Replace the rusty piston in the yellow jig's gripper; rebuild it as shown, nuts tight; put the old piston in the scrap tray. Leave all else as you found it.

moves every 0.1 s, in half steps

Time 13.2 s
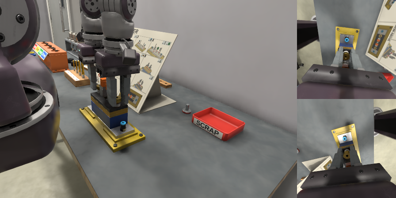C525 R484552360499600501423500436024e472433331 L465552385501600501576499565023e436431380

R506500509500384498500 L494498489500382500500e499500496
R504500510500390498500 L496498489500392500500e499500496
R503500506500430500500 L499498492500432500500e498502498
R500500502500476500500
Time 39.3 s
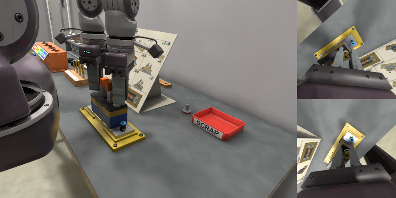C525 R485551362499600500487500401022e472434331 L464551383500600500511500599022e434432378

R499500494500556500508 L501498506500556500508
R497498492500584500500 L501498508500584500500
R492498491502606500500 L503498508500606500500
R490498491502614500500 L505500507500616500500
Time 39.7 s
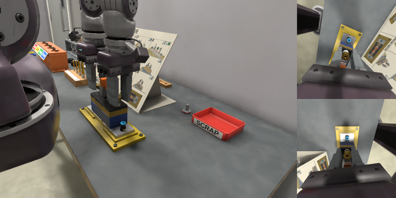C525 R484551361499600501433500425030e471433330 L464551385500600500565500576030e434432379

R488498492500618500500 L507500505500618500500
R489498496500618500500 L511498502500618500500
R489500498500610500500 L510498500500610498500
R492500499500568502500 L506498501500568498500
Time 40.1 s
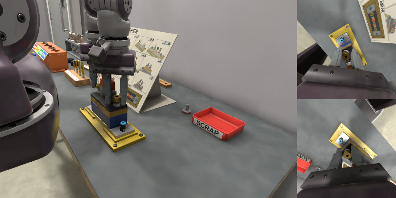C525 R482551360500600501400500509030e470432329 L467551385500600500600500493030e435432380

R496498499500520502470 L500498500500518500470
R502498498500478500500 L496498499500478500500
R504498499500446500500 L493500497500448500500
R508498501500416500500 L489500496500416500500e500496500
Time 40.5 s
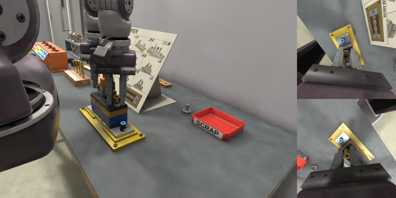C525 R482551360499600501401499485022e470432329 L466551386501600500599499516022e435432380

R509498503500394498500 L489498494500392500500e500496498
R509498505500384498500 L488498492500382500500e499498496
R509498507500382498500 L490498490500380500500
R506498509500382498500 L494498489500380500500
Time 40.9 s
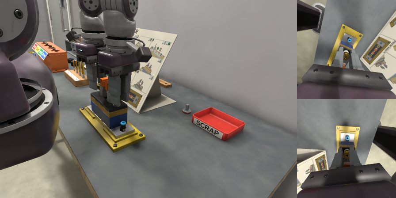C525 R484551361498600500448499415022e472433331 L464551384501600500550500586022e434431379

R503498508500390498500 L496498489500390500500
R503498506500430498500 L499498492500432500500
R500498500500480498511 L500500498500480500511
R499498496500522498500 L502500502500520500500
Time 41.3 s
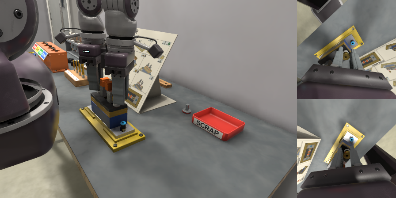C525 R485551362499600500483500401033e472433331 L464551383500600500515500599033e434431378

R497498494500552500500 L503498504500552500500
R495500493500584500500 L503498506500584500500
R492500491500606500500 L503498508500606500500
R490498491500614500500 L505500507500614500500
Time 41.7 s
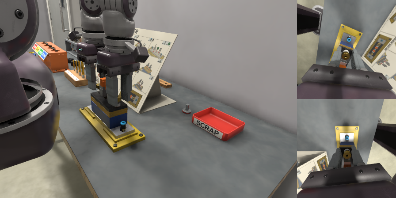C525 R484551361499600500434500425033e471433331 L465551384500600500565500576033e434431379

R491498493502616500500 L507500505500614500500
R491498495502616500500 L509498503500616500500
R489498498500608502500 L508498501500608500500
R492498499500568502500 L504498499500568500500
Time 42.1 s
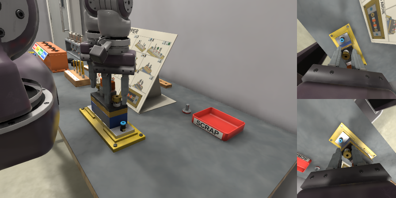C525 R482551360500600501400500501033e470432330 L467551385500600500600500501033e436432380

R496500499500520500467 L500498500500520498467
R500500498500478500500 L498498498500478498500
R504498499500450500500 L494500499500450500500
R506498501500422500500 L491500497500422500500
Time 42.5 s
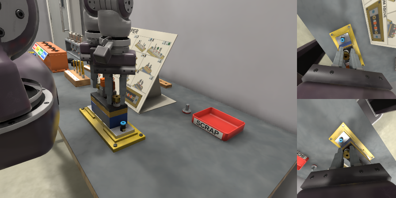C525 R482551360499600501401500485022e470432330 L466551385501600500599499516022e435432380

R509498503500400500500 L489500496500400500500
R509498505498392498500 L491498493500390500500
R507498505500390498500 L492498491500390500500
R505498507500390498500 L492500491500390502500
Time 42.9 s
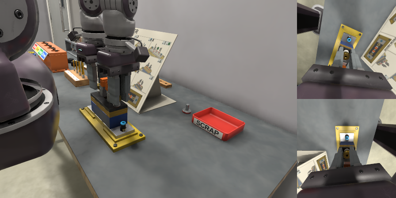C525 R484551361499600500434499424022e471433330 L465551384501600500564499577022e434431379

R503498508500398498500 L494500491500398500500
R503498504500436500500 L497498494500436500500
R500498500500476500500
R500496500 L500496498
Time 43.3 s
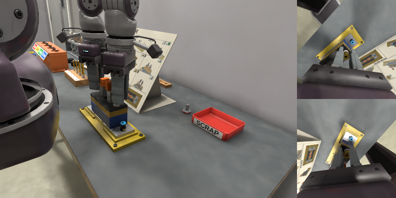C525 R484551362499600500479500402022e472433331 L464550383500600500520500598022e434431379

R500492498 L500492498
hold
hold
hold
R500494500 L500494500
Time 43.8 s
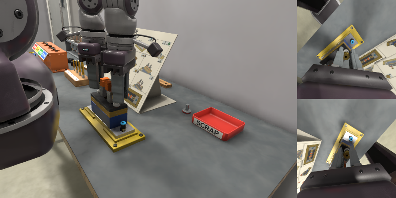C525 R484550362499600500478500402022e471432330 L464550383500600500520500598022e433431378

R500490500 L500490500
R500486498 L500486498
R500484498 L498484500
R503484491 L493484507
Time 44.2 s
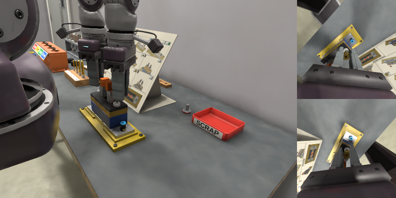C525 R485547362499600500478500402022e471431329 L464547383500600500520500598022e431429378

R511486480500504500500 L485486517500502500500
R525496459500514500500 L472494537500512500500
R537506441500524498500 L459506556500524500500
R545518429500536498500 L451520567502536500500
